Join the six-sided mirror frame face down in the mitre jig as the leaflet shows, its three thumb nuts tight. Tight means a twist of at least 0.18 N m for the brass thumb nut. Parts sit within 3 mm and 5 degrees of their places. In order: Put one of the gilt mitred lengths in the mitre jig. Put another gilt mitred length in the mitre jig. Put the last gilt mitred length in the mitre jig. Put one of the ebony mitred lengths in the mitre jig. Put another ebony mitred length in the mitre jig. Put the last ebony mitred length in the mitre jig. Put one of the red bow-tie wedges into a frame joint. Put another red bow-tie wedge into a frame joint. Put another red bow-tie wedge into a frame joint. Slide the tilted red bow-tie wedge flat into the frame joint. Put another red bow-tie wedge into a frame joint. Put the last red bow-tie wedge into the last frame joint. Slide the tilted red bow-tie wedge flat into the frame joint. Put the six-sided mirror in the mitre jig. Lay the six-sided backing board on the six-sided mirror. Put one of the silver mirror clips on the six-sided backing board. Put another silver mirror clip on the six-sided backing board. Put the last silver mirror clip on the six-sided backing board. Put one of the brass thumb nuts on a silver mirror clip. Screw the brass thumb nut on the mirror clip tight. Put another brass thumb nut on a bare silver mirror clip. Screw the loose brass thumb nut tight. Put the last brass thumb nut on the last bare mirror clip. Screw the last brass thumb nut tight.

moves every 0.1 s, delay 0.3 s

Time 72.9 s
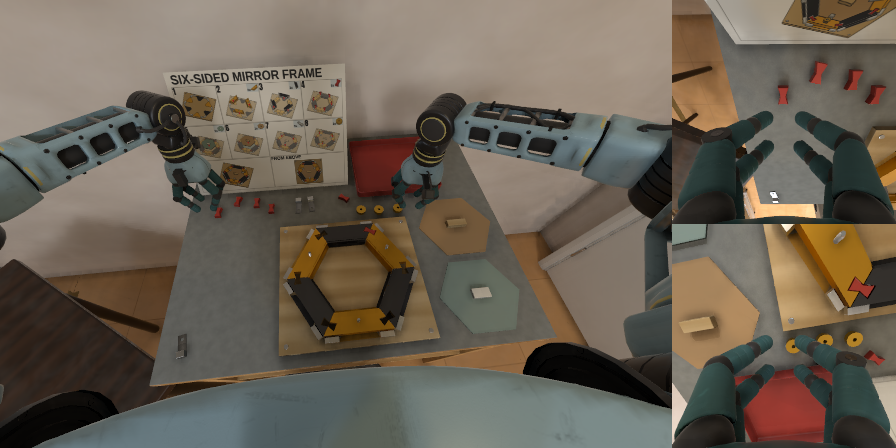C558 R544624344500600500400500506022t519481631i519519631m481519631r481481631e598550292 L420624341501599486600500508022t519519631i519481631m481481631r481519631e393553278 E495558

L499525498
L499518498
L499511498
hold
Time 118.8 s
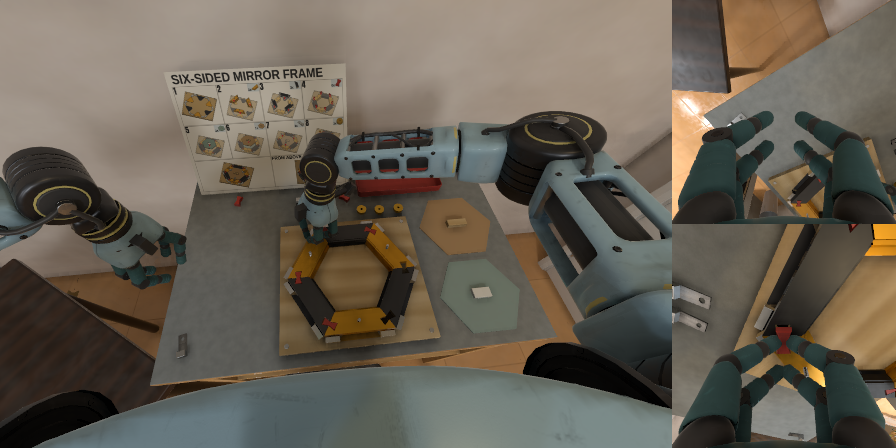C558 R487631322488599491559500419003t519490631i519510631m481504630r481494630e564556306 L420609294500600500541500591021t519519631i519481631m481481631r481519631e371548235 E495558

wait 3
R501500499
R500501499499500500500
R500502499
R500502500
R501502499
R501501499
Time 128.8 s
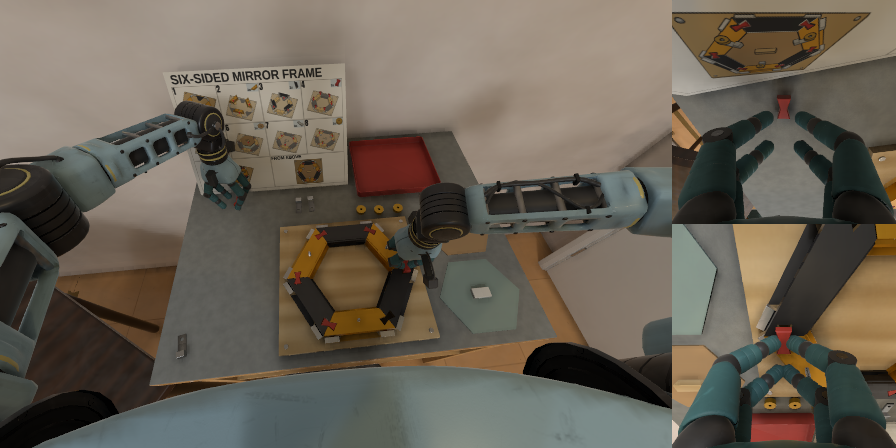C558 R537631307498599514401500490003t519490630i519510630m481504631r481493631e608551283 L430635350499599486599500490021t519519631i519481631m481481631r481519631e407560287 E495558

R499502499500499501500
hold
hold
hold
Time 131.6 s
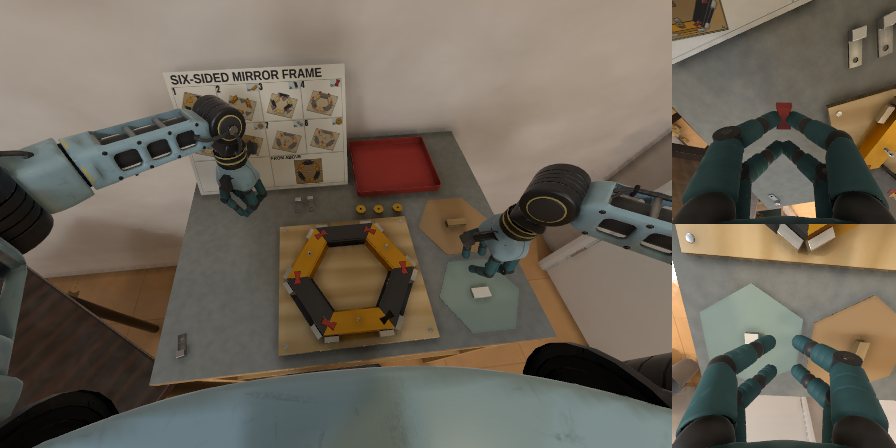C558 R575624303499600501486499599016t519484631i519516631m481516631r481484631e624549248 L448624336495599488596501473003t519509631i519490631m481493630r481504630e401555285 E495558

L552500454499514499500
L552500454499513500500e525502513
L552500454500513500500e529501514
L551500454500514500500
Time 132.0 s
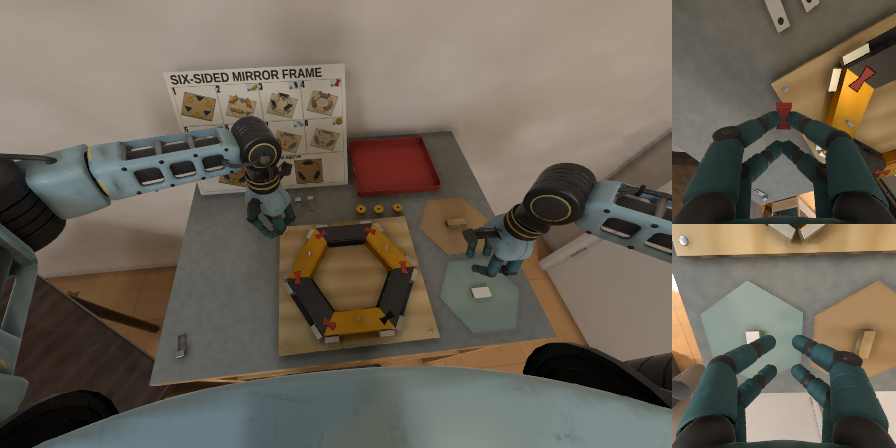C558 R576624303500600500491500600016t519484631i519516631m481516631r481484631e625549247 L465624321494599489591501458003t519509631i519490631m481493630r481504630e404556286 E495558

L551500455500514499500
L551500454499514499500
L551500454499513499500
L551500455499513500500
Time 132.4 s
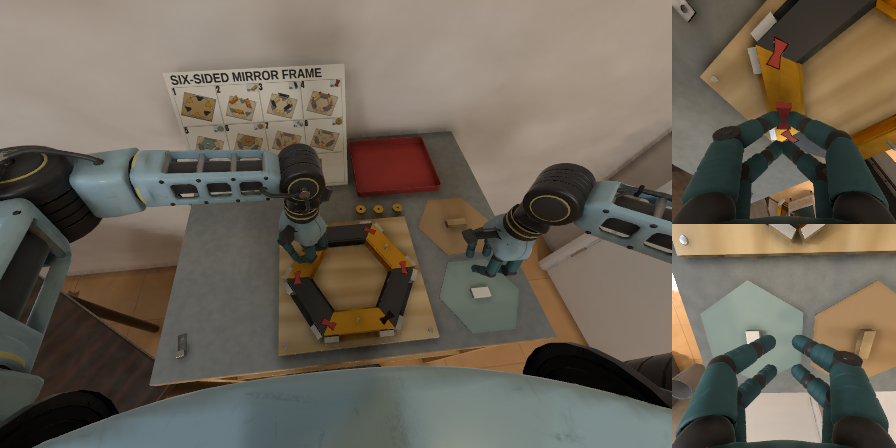C558 R576625303500600500491500600016t519484631i519516631m481516631r481484631e625549247 L483625306492599490583501444003t519509631i519490631m481493630r481504630e413556291 E495558

R500499499 L551500455499513500500
L551500455499514500500
L550501455499514499500
L546504458500513499500
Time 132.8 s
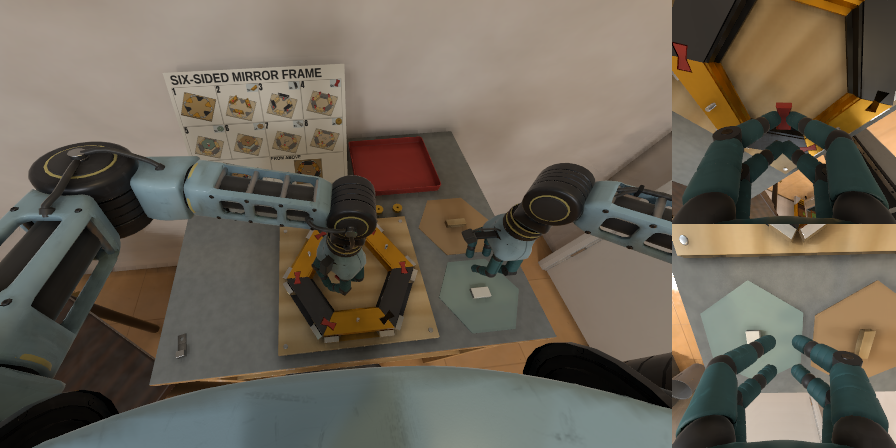C558 R576625303500600500491500600016t519484631i519516631m481516631r481484631e624549247 L501625291490599491573501431003t519509631i519490631m481493630r481504630e428558295 E495558

L534510469500509499500
L520516481500505499500
L508515491
L502510496
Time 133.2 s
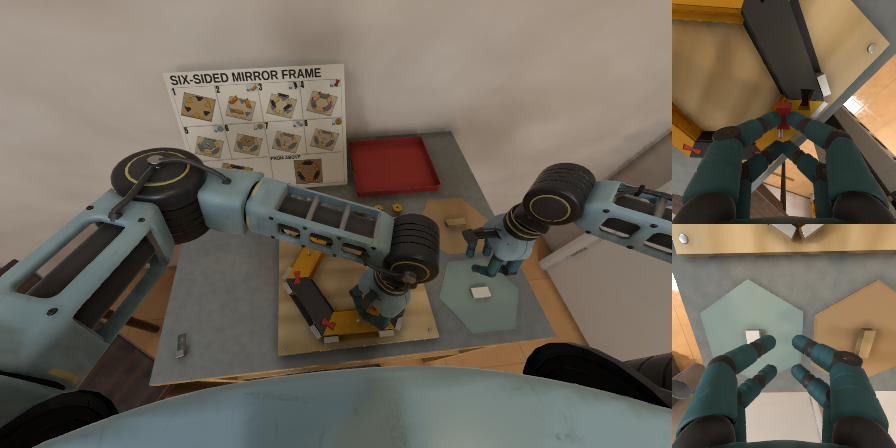C558 R576625303500600500491500600016t519484631i519516631m481516631r481484631e624549247 L517626276488599492561501421003t519509631i519490631m481493630r481504630e447561295 E495558

hold
L500502499
hold
hold
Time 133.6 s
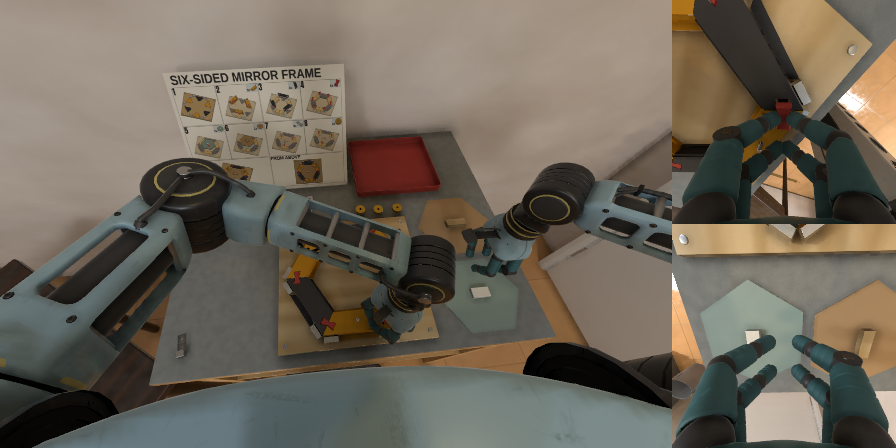C558 R576625303500600500491500600016t519484631i519516631m481516631r481484631e624549247 L521630273488599492559500419003t519509631i519490631m481493630r481504630e454563293 E495558

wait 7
L498500499
L497500499
hold
hold
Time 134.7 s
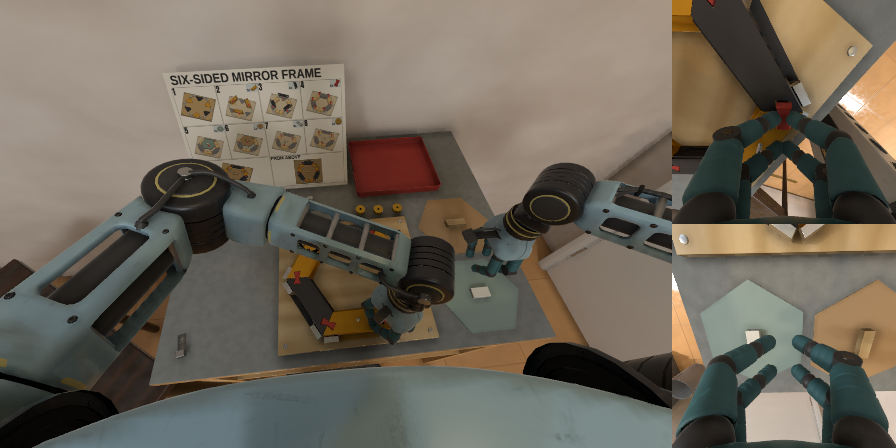C558 R576625303500600500491500600016t519484631i519516631m481516631r481484631e624549247 L521631273489599492559500419003t519509631i519490631m481493630r481504630e454563293 E495558

hold
L498501500
L497502501501501500500
L497503501
L497503500
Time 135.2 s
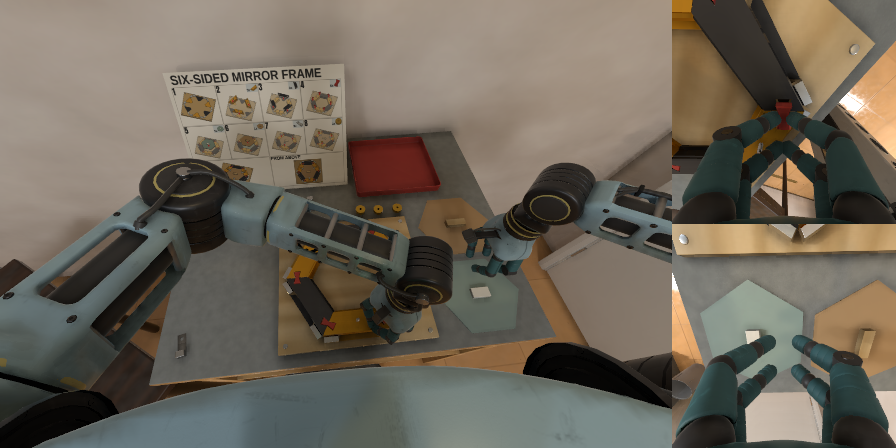C558 R576625303500600500491500600016t519484631i519516631m481516631r481484631e624549247 L521631273489599492559500419003t519509631i519490631m481493630r481504630e453563293 E495558

hold
hold
hold
Lt500493497i500511495m500510495r500490495
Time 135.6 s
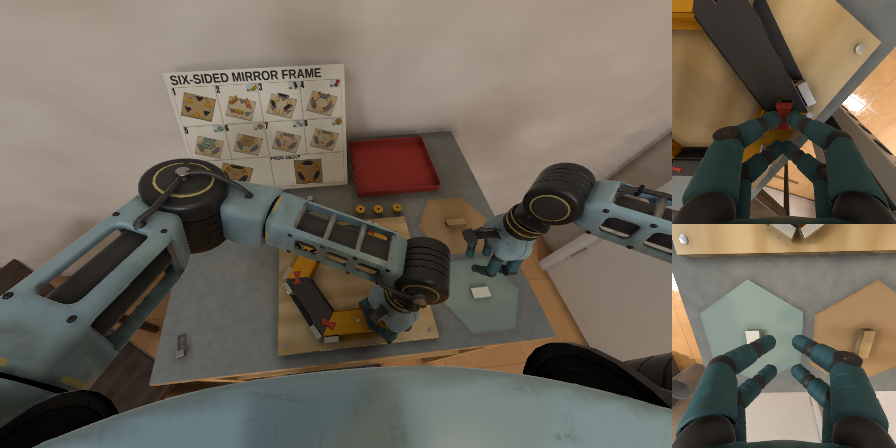C558 R576625303500600500491500600016t519484631i519516631m481516631r481484631e624549247 L520632274488599493558501419003t519509631i519490631m481493630r481504630e453564293 E495558

Lt500501500i500501500m500499500r500499500
Lt500502500i500498500m500498500r500502500
Lt500504500i500496500m500496500r500504500
Lt500506500i500493500m500494500r500510500
Lt500506500i500493500m500494500
Lt500506500i500494500r500508500
Li500495499m500497500
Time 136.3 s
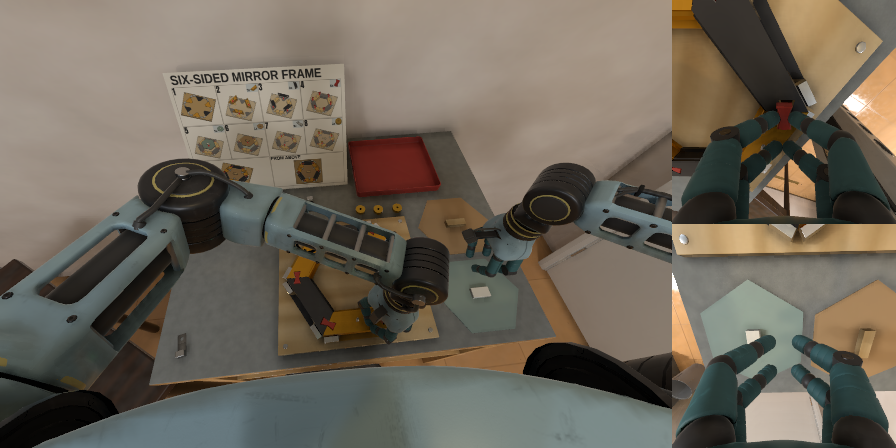C558 R576625303500600500491500600016t519484631i519516631m481516631r481484631e624549247 L520632274489599493558501419009t519512631i519487631m481490631r481507631e452564293 E495558

Lt500503500
Li500499500
L500499499t500497499i500507498m500505498r500494498
Lt500491497i500514496m500512495r500487495
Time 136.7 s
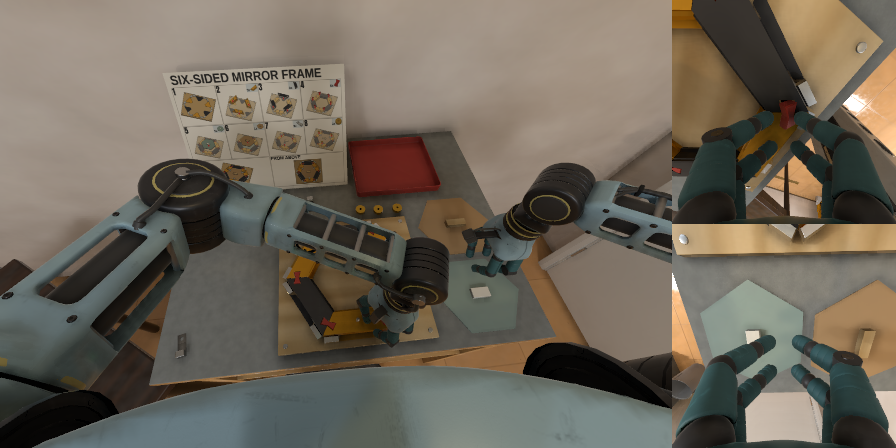C558 R576625303500600500491500600016t519484631i519516631m481516631r481484631e624549247 L520632274488599493558501419021t519518631i519481631m481485631r481515631e452564293 E495558

L499498499t500487495i500521492m500519492r500481492
L499496499t500489496m500516493r500484493
L499491499t500495498i500509496m500509496r500491496
L499486499t500503502i500496502m500500501r500501500
L499484499t500510504i500486506m500490503r500510503
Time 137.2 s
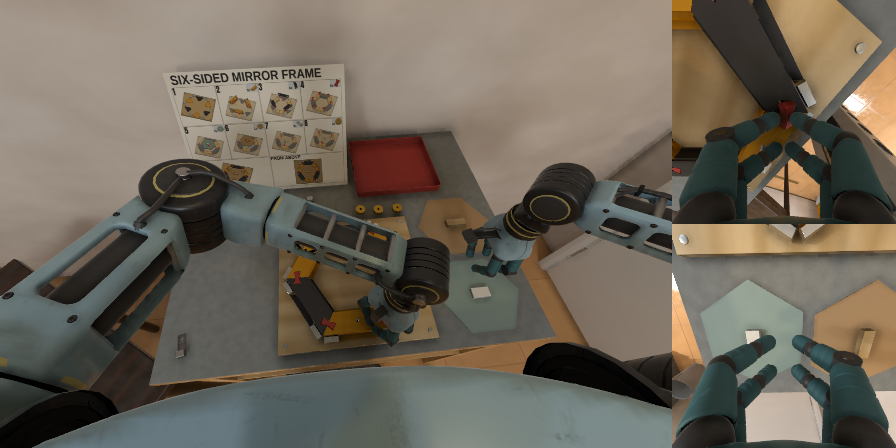C558 R576625303500600500491500600016t519484631i519516631m481516631r481484631e624549247 L520632274488599493558501419004t519512628i519491627m481493627r481506627e453564293 E495558

L499487499t500511504i500483506m500486504r500514504
L499491499m500488503r500512503
L499495499
L499497499
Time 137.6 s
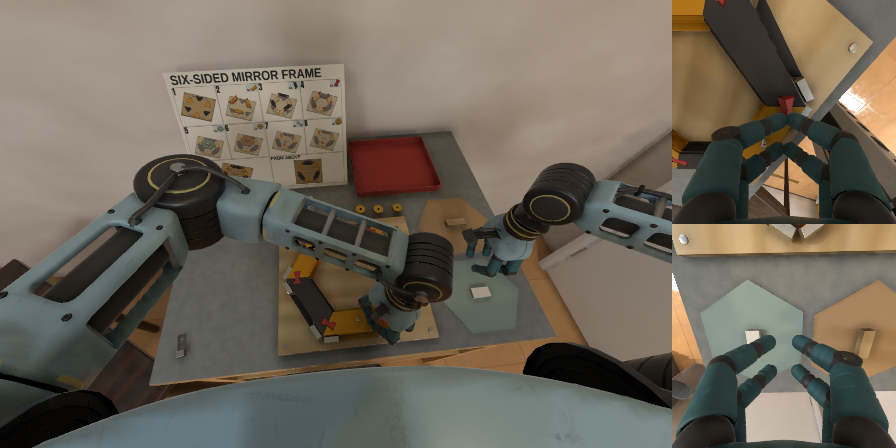C558 R576625303500600500491500600016t519484631i519516631m481516631r481484631e624549247 L520628274489599493558501419002t519511629i519494627m481492628r481508628e452562294 E495558

Li500499500m500499500r500501500
hold
hold
Lt500502501i500498501m500498501r500502501
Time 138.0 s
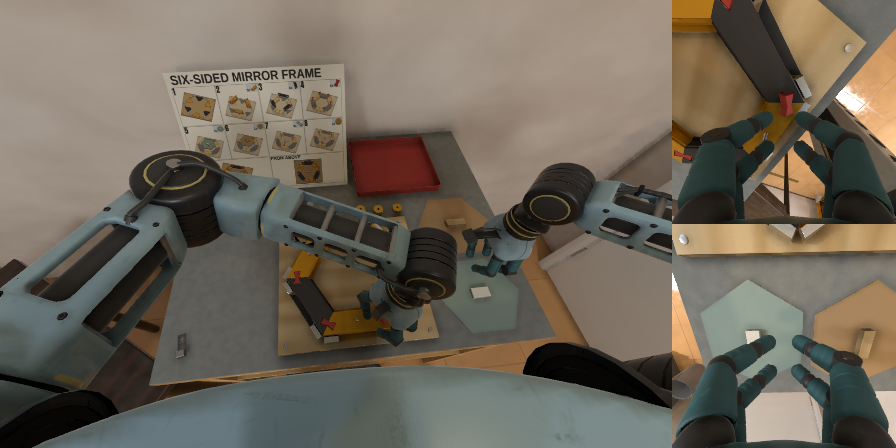C558 R576625303500600500491500600016t519484631i519516631m481516631r481484631e624549247 L520626274489599493558501419023t519519631i519481631m481481631r481519631e452561294 E495558

Lt500513503i500487503m500487503r500513503
Lt500527504i500470504m500470504r500530504
Lt500538500i500461500m500460500r500539500
Lt500535497i500465498m500465498r500535498
Li500477496m500476496r500524496
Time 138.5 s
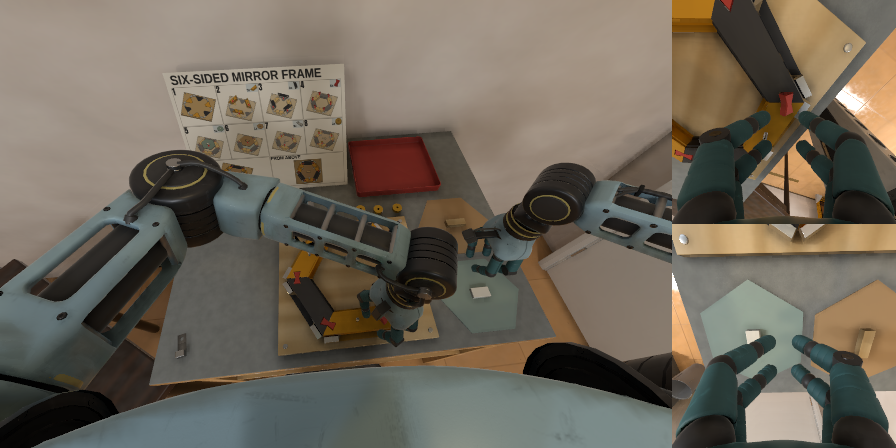C558 R576625303500600500491500600016t519484631i519516631m481516631r481484631e624549247 L520626274488599493558501419035t519526633i519475633m481475633r481525633e452561294 E495558

Lt500510497i500488497m500488497r500512497
hold
hold
L499498501500510500500t500488500i500511500m500511500r500489500
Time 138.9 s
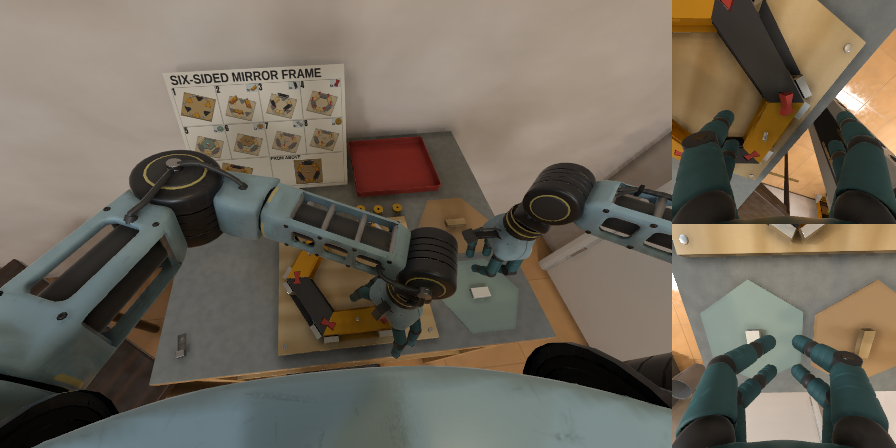C558 R576625303500600500491500600016t519484631i519516631m481516631r481484631e624549247 L520626274488599493558501419111t518565632i519438632m481437632r481563632e452561294 E495558

L500497502501522499500
L500497504501536498500t500489500i500511500m500511500r500489500
L500498505501546498500t500490499i500510499m500510499r500490499
L500499507501552499500t500489498i500510499m500510499r500490499
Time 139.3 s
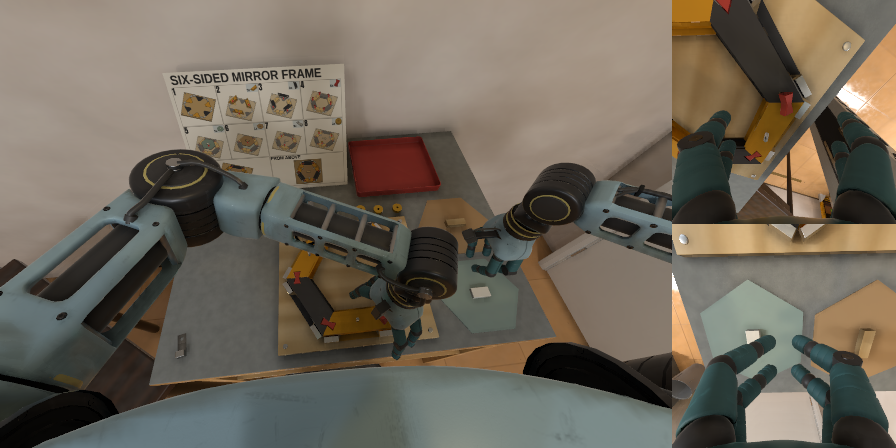C558 R576625303500600500491500600016t519484631i519516631m481516631r481484631e624549247 L520625274488599493553501415105t518560632i519439632m481439632r481561632e452561294 E495558

L500499507501555500500t500489494i500510496m500510497r500489496
L501500508501556502500t500486486i500511489m500511490r500488489
L501501507501556503500t500484483i500516484m500515485r500484484
L500505507501556504500t500487486i500515484m500516484r500485484
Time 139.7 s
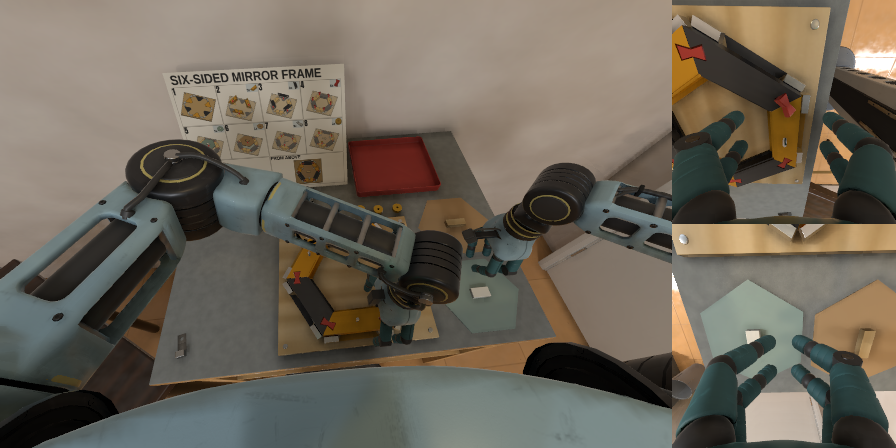C558 R576625303500600500491500600016t519484631i519516631m481516631r481484631e624549247 L520625276488599501502501400078t519546630i519452631m481452631r481548631e453557294 E495558

L500509507501553504500t500492491i500512487m500513486r500488487
L499516505501539504500i500505494m500505493r500495494
L499519503501522502500i500503496m500503496r500497496
L499516500t500499500i500501500m500500499r500499500
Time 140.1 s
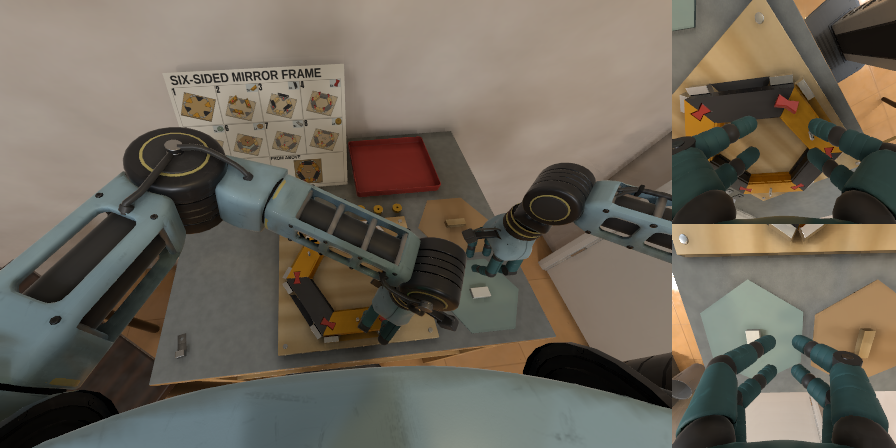C558 R576625303500600500491500600016t519484631i519516631m481516631r481484631e624549247 L521626279488599510440501420043t519528613i519469616m481469617r481531616e455554294 E495558

Lt500497499i500504499m500504499r500496499
Lt500500499i500501499m500501499r500499499
Lt500499499i500503499m500503499r500498499
Lt500501500i500499499m500500499r500501499
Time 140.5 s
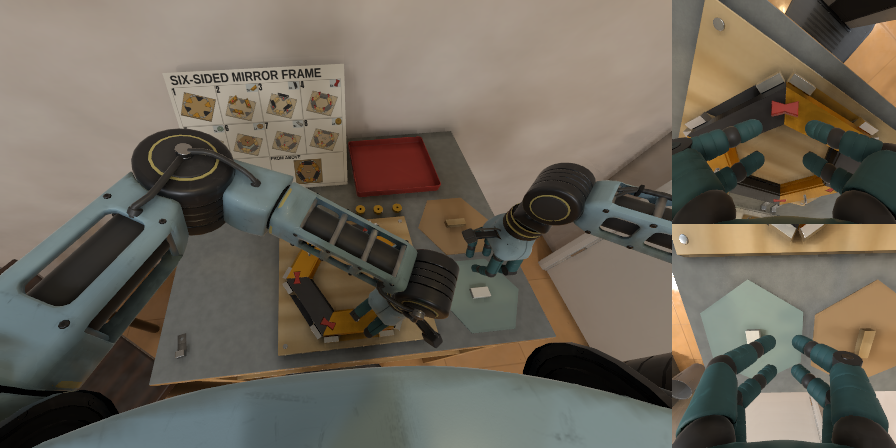C558 R576625303500600500491500600016t519484631i519516631m481516631r481484631e624549247 L521632281489598514421500439037t519526610i519473611m481473611r481526611e457554294 E495558

Lt500501501
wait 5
L499504499
L499508499
L499511499
L499510499
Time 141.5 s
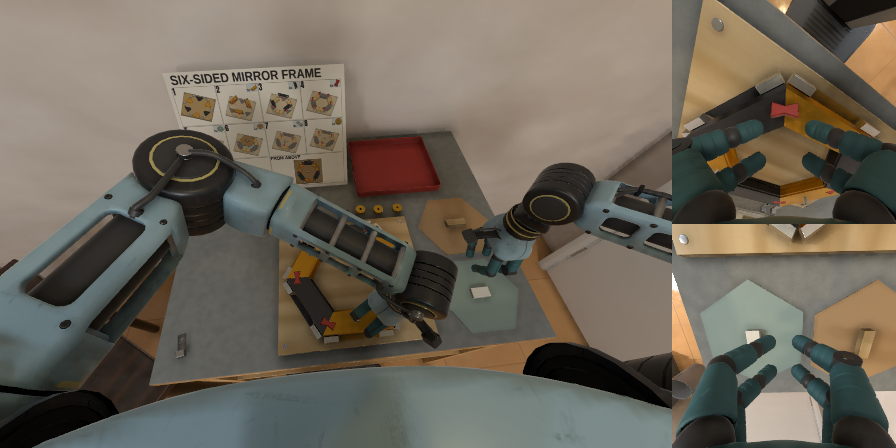C558 R576625303500600500491500600016t519484631i519516631m481516631r481484631e624549247 L521632281489598514421500439036t519526610i519474610m481474610r481526610e457554294 E495558

L499508499e500507499
L499506499e500507499
L499504499
hold
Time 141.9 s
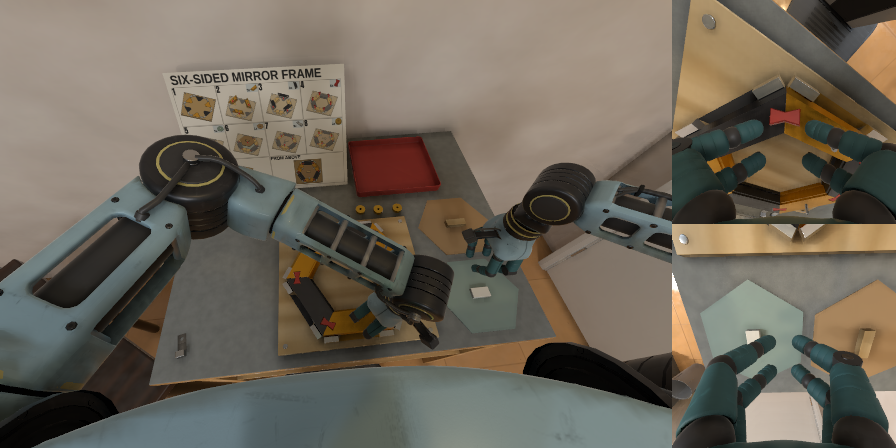C558 R576625303500600500491500600016t519484631i519516631m481516631r481484631e624549247 L521636281489598514421500439036t519526610i519474610m481474610r481526610e457556294 E495558

L499501499
hold
hold
hold
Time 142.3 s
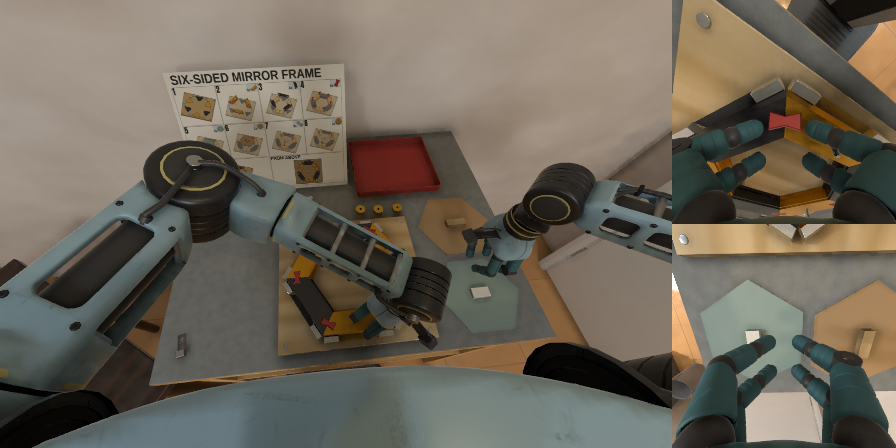C558 R576625303500600500491500600016t519484631i519516631m481516631r481484631e624549247 L521637281489598514421500439036t519526610i519474610m481474610r481526610e457557293 E495558

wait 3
Lt500497499i500504499m500503499r500496499
hold
Lt500497499m500503499
Lt500494499i500506499m500506499r500494499
Lt500498499i500502499m500503499r500498499
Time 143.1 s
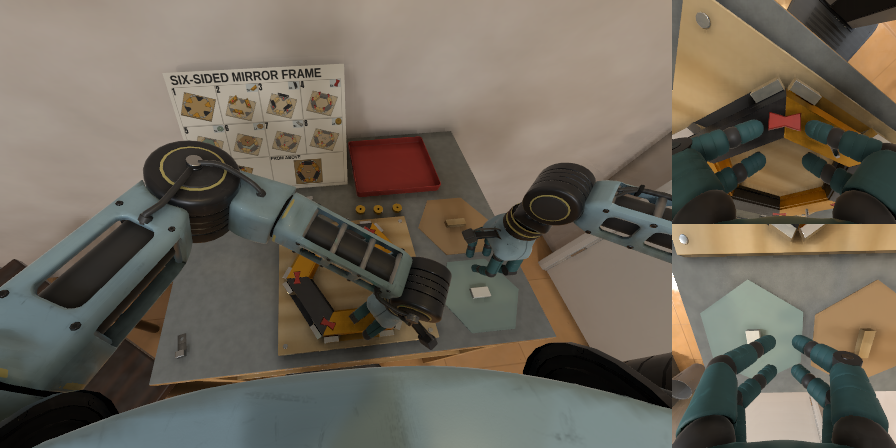C558 R576625303500600500491500600016t519484631i519516631m481516631r481484631e624549247 L521637281489599513421500439035t519525610i519475610m481475610r481525610e457557293 E495558

Lt500497498i500505497m500505497r500495497
L499500499t500496497i500507496m500506496r500494496
hold
L499501499m500504498r500496498
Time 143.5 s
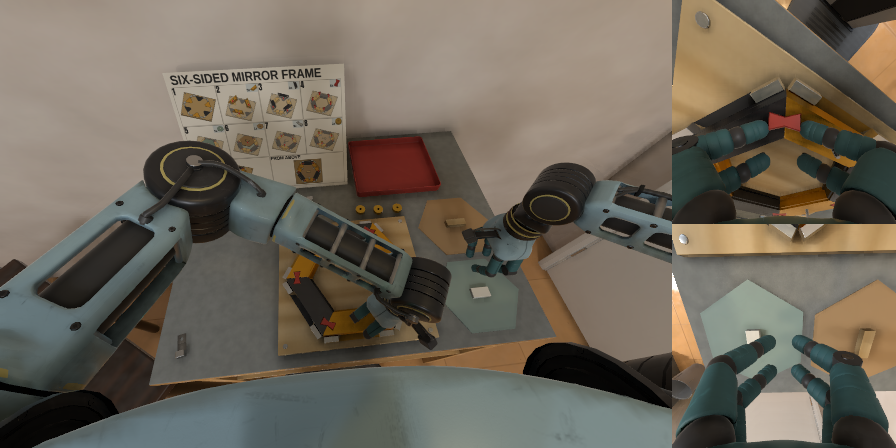C558 R576625303500600500491500600016t519484631i519516631m481516631r481484631e624549247 L521637281489598514421500439025t519521609i519479609m481480609r481520609e457557293 E495558

Lt500495499
L499501499m500502500
Li500506497r500499500
L499501499
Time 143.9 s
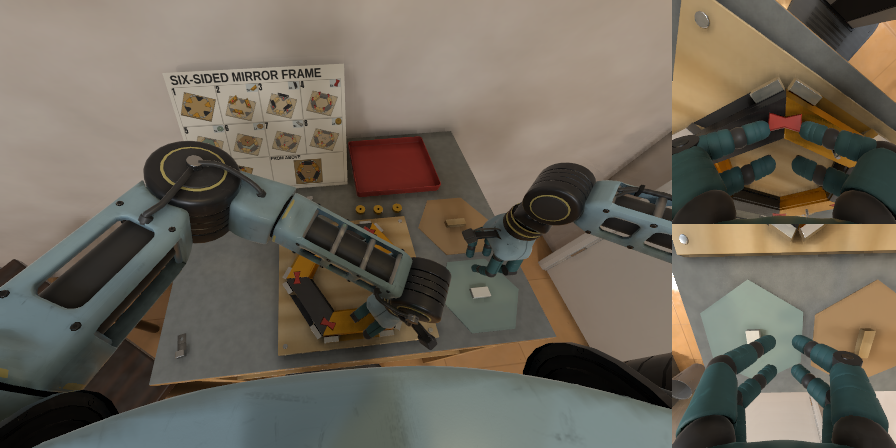C558 R576625303500600500491500600016t519484631i519516631m481516631r481484631e624549247 L521637281489598514421500439024t519520608i519481608m481485606r481515605e457557293 E495558

hold
Lt500497498i500506498m500499501r500500501
L499500499i500505498r500501501
Lt500497499m500498501
Lr500501501
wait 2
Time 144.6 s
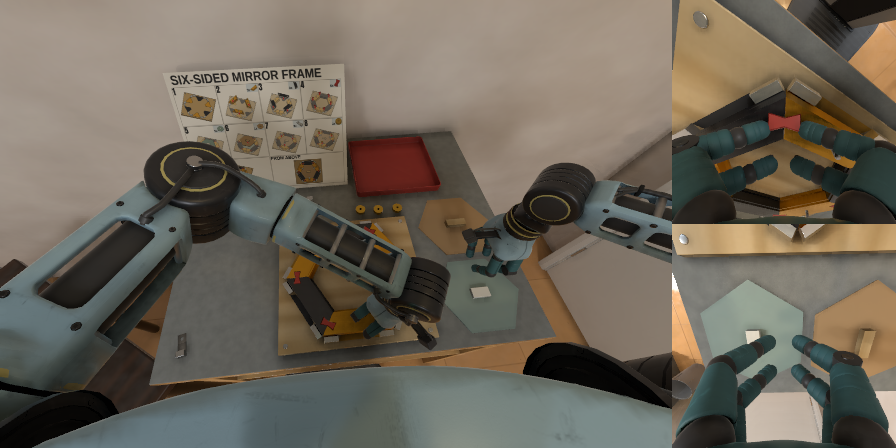C558 R576625303500600500491500600016t519484631i519516631m481516631r481484631e624549247 L521637281489599513421500439023t519520608i519480608m481486606r481514606e457558293 E495558

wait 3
L499499499
L499498499
L499497499
L499496499
L499495499
L499494499
L500494500
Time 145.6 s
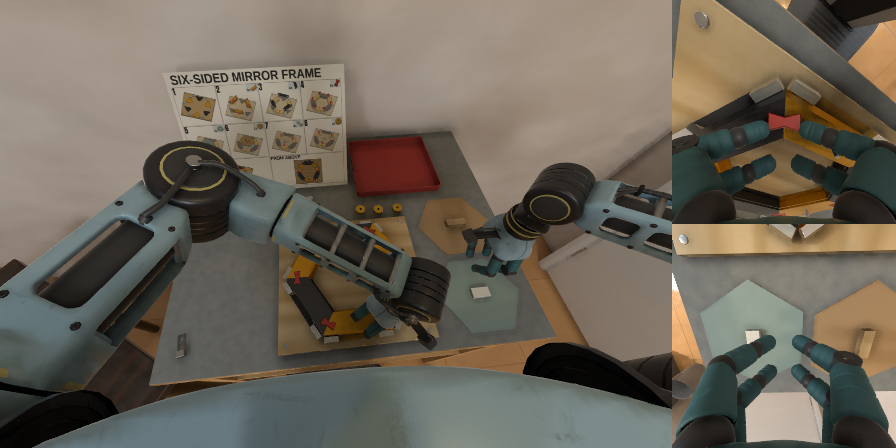C558 R576625303500600500491500600016t519484631i519516631m481516631r481484631e624549247 L521637281489599513421500439024t519520609i519480609m481485606r481515607e457557293 E495558

L501496502i500505498
L503497505
L504499508
L506499510
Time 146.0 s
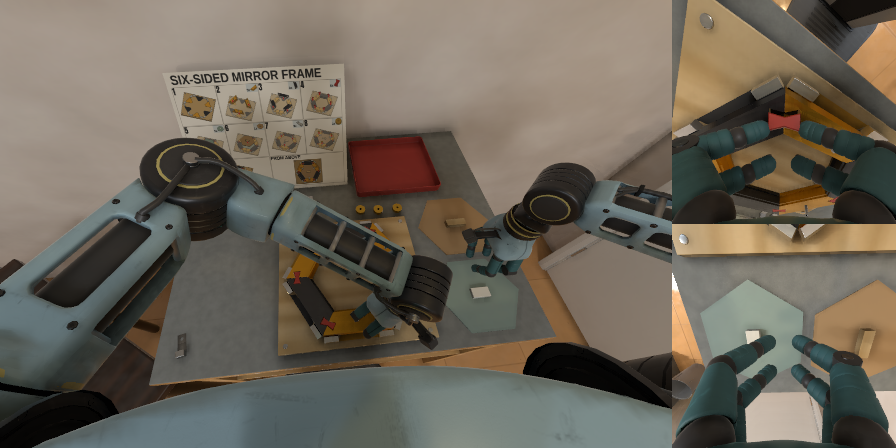C558 R576625303500600500491500600016t519484631i519516631m481516631r481484631e624549247 L521635281489599514421500439024t519520609i519480609m481485606r481515607e457556294 E495558

L507500512
L507499512
L505499509
L503500506
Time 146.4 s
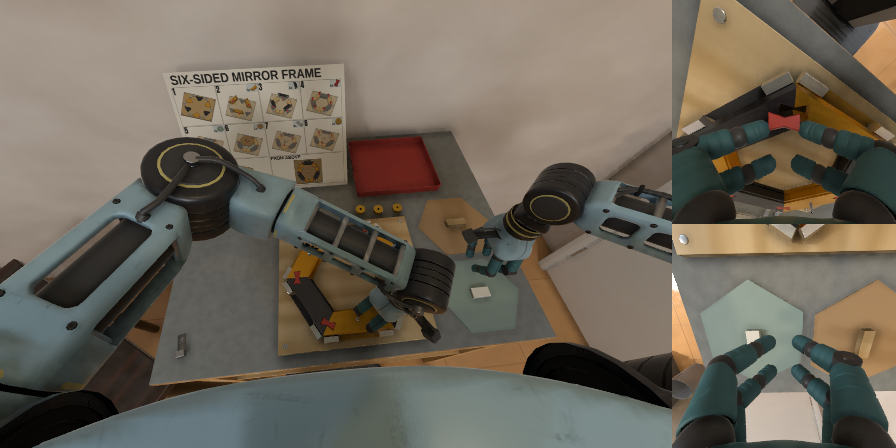C558 R576625303500600500491500600016t519484631i519516631m481516631r481484631e624549247 L522635283489598513421500439024t519520609i519480609m481485606r481515607e458556293 E495558

L501501503
L500503501
hold
L499503499
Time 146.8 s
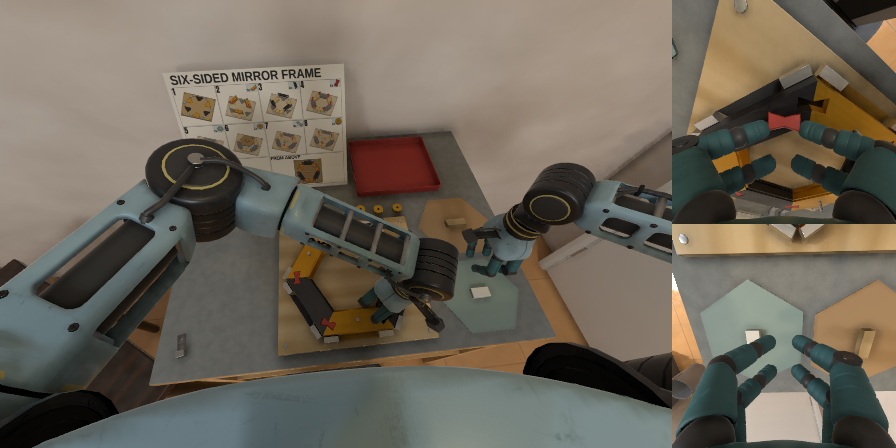C558 R576625303500600500491500600016t519484631i519516631m481516631r481484631e624549247 L524635287489599513421500439024t519520609i519480609m481485606r481515607e459556293 E495558

hold
hold
hold
Lt500499499i500502499
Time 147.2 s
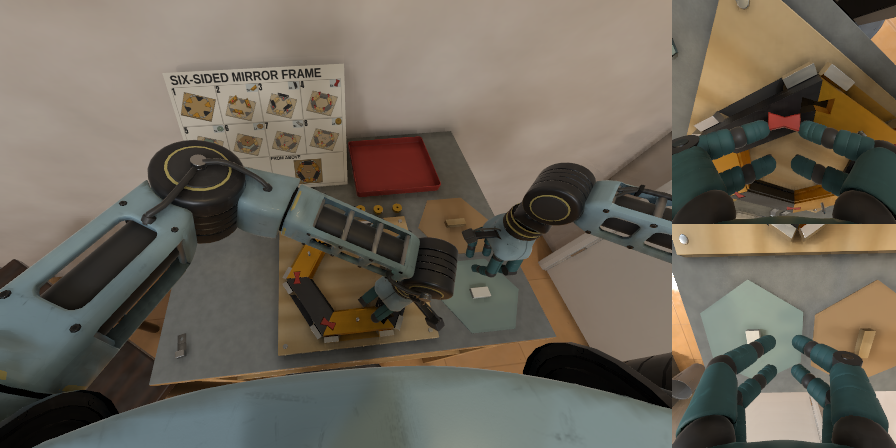C558 R576625303500600500491500600016t519484631i519516631m481516631r481484631e624549247 L525636288489598514421500439024t519520609i519480609m481485606r481515607e459557293 E495558

Lt500500499i500500501
Lt500502500i500498500m500498500r500502500
Lt500504500i500496500m500495500r500505500
Lt500506502i500494501m500492502r500509502
Lm500492503r500509503
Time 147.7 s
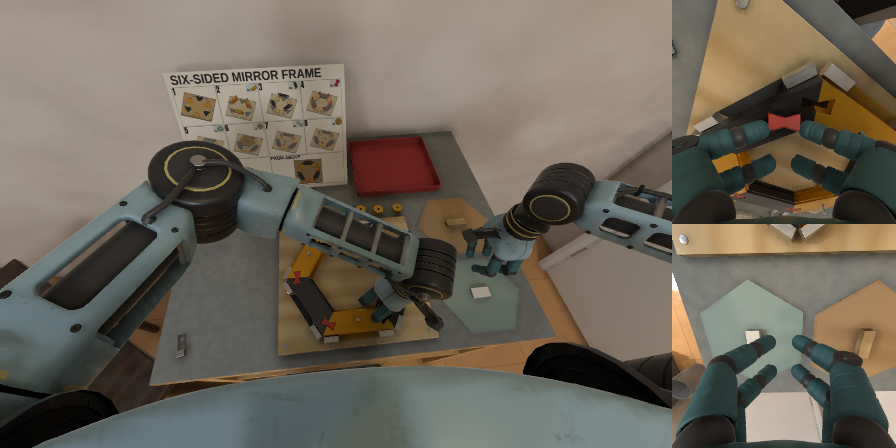C558 R576625303500600500491500600016t519484631i519516631m481516631r481484631e624549247 L525636288489599514421500439024t519520609i519480609m481485606r481515607e459557293 E495558

Lt500502501i500497501m500494503
Lm500496502r500504502
hold
hold
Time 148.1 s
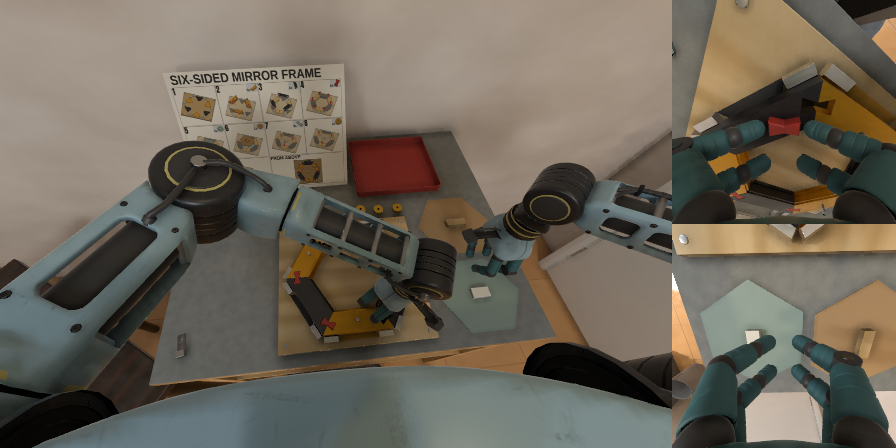C558 R576625303500600500491500600016t519484631i519516631m481516631r481484631e624549247 L524636288489598514421500439035t519526610i519475610m481479608r481521608e459557293 E495558

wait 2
L499498499
L499497499
L499493499
L499489499
L499486499
